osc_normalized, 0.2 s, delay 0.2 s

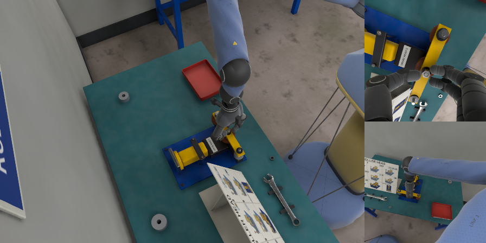R 623 -153 119, 0 1 -100, -93 -37 0, 17, tips 0 -21 158, 15 19 160, -15 19 160. Base. Camera 909 352 1182, -11 -50 -86, -93 35 -8

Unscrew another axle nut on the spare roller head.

[-0.006, -0.003, 0.001, 0.003, 0.001, -0.559, 0.77, 0.000, 0.000, 0.000, 0.000, 0.000, 0.000, 0.000, 0.000, 0.000, 0.000, 0.000, 0.000]
